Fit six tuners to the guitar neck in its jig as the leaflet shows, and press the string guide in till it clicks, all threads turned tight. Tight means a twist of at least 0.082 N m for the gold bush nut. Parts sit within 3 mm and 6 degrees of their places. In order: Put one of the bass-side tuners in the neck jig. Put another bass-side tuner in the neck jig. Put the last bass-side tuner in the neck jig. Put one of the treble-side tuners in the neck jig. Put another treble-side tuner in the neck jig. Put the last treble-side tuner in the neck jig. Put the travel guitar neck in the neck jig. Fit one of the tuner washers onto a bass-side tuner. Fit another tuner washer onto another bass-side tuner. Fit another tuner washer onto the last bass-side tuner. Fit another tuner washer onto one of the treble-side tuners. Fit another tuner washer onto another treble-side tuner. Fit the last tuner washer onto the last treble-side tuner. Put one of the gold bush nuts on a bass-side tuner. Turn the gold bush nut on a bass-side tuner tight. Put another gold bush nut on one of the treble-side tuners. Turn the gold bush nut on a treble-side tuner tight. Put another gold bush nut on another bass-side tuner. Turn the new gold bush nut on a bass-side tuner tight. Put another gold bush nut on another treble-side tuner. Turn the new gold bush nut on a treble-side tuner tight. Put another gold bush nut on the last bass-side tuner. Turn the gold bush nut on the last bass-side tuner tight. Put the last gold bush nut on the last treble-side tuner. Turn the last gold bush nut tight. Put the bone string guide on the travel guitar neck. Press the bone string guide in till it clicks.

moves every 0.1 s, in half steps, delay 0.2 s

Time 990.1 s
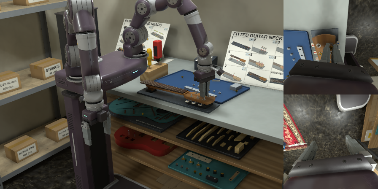C523 R450677551500600500563500578094e443553572 L568678648500600500418500443011e537561665

L498510504
L498506501
L498506501
hold
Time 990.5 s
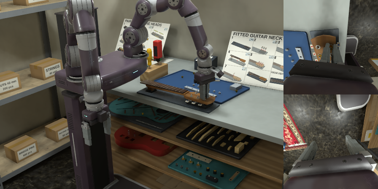C523 R450677551500600500563500578094e443553572 L568681648500600500418500443011e538563664

hold
hold
L498502504500486500500
L498502504500480500500
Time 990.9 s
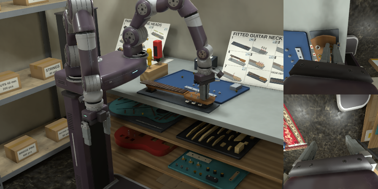C523 R450677551500600500563500578094e443553572 L568681648500600500418500443011e538563664

L497500502500508500500
L497500502500536500500
L498500501500508500500
L498500501499470503500
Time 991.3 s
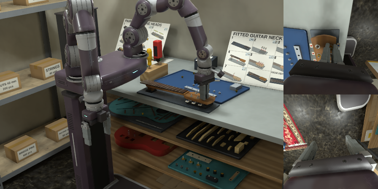C523 R450677551500600500563500578094e443553572 L568681648500600500418500443011e538563664

L500500500498494501500
L501500502500530500500
L501500502500506500500
L499500503500470500500
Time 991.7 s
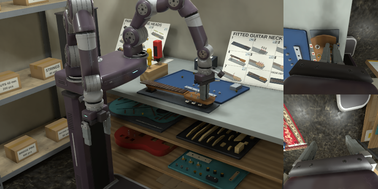C523 R450677551500600500563500578094e443553572 L568681648499600500417499444011e538563664

L500500504500494500500
L499502505500532500500
L498502504500520500500
L498504501500490500500
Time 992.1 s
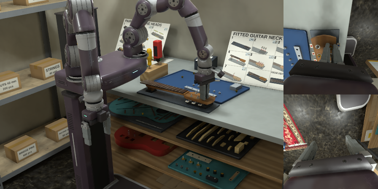C523 R450677551500600500563500578094e443553572 L568681648499600500417499444011e538563665

L498502501500484500500
hold
hold
L499498503500548500500
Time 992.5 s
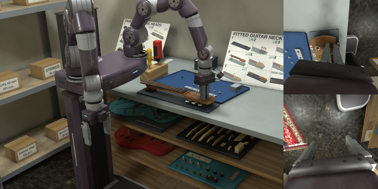C523 R450677551500600500563500578094e443553572 L568682648499600500418499443011e538563664

L499498503500596500500
L498498501500612500500
L498498501500614500500
L498498501500614500500
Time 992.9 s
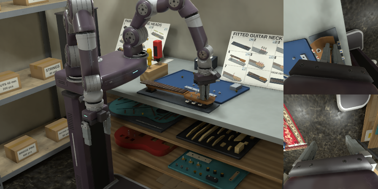C523 R450677551500600500563500578094e443553572 L568682648499600500401499485011e538563664

L499498503500614500500
L499498503500614500500
L498498501500614500500
L498498501500614500500
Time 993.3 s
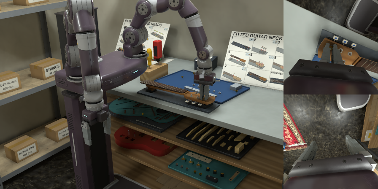C523 R450677551500600500563500578094e443553572 L568682648500600500424500565011e538563664

L498498504500614500500
L498498504500614500500
L498498501501614502500
L498498501503616501500
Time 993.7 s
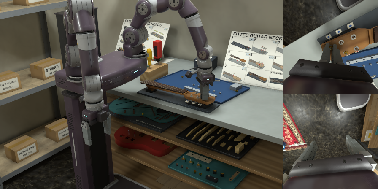C523 R450677551500600500563500578094e443553572 L568682648500600500500500600011e538563665

L498498501500616500500
L499498503500614500500
L499498503500614500500
L498498501500614500500
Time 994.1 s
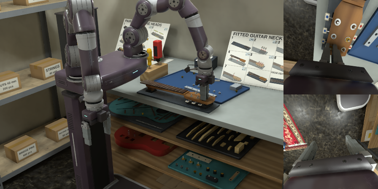C523 R450677551500600500563500578094e443553572 L568682648499600500576501565011e539564664

L498498501500614500500
L498498504500614500500
L498498504499614498500
L498498501500614500500
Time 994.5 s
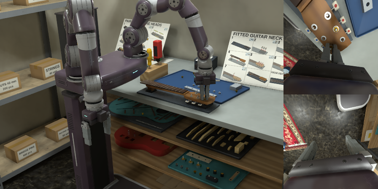C523 R450677551500600500563500578094e443553572 L568682648499600500599501485011e539564664

L498498501500614500500
L498498501500616500500
L497498502500614500500
L497498502500614500500
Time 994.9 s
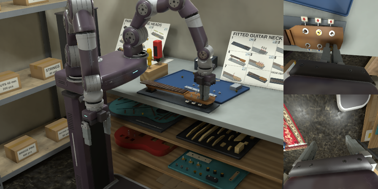C523 R450677551500600500563500578094e443553572 L568682648499600500553501415011e538564664

L498498504500606500500
L498498504500566500500
L498498504500524500500
hold
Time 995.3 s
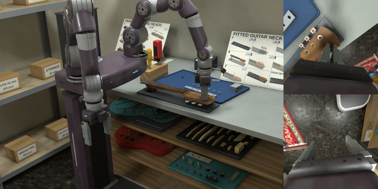C523 R450677551500600500563500578094e443553572 L568682648499600500477500403011e538564664

hold
L498498501500500500510
L498498501500500500507
hold
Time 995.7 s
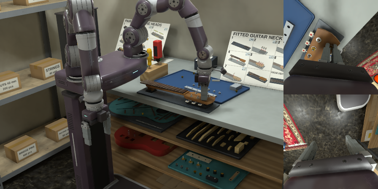C523 R450677551500600500563500578094e443553572 L568682648500600500472500404011e538564664

L499498503
L499498503500492500500
L498498501500452500500
L500500500498408501500
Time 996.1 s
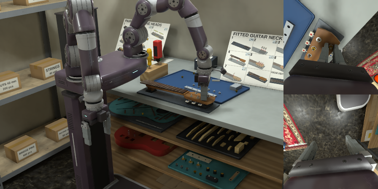C523 R450677551500600500563500578094e443553572 L568682648500600500472500404018e538563664

L500500500497388499500
L498498501500384500500
L498498501500384500500
L498498501500384500500
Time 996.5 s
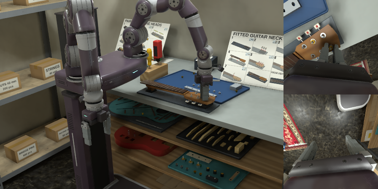C523 R450677551500600500563500578094e443553572 L568682648500600499538499408018e538563665

L499498503498382501500
L499498503498384501500
L498500501500384500500
L498500501501384502500
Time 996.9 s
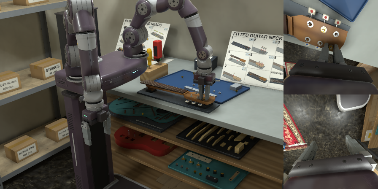C523 R450677551500600500563500578094e443553572 L568682648500600499596500471018e538563665

L498498501498384501500
L498498501498384501500
L499498503498384501500
L501498502500384500500
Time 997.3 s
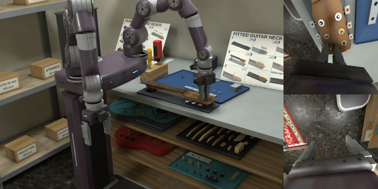C523 R450677551500600500563500578094e443553572 L568682648500600500584500554018e538563664

L498498501500384500500
L498500501498384501500
L498500501498384501500
L498498501498384501500
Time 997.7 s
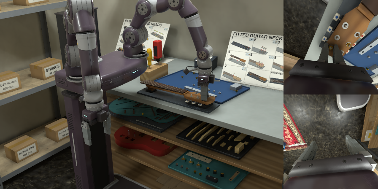C523 R450677551500600500563500578094e443553572 L568682648500600500513500599018e538564664

L498498501500384500500
L499498503500384500500
L498498501498384501500
L500498500498384501500
